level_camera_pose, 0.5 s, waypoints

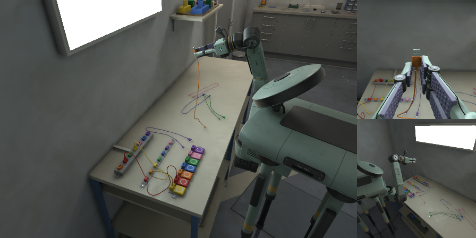R 93 395 1101, -85 39 35, 38 -1 93, 15. Base. Camera 1810, 0 57 82, 100 1 0
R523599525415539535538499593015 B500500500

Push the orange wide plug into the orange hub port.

R503633501435573522510480597013
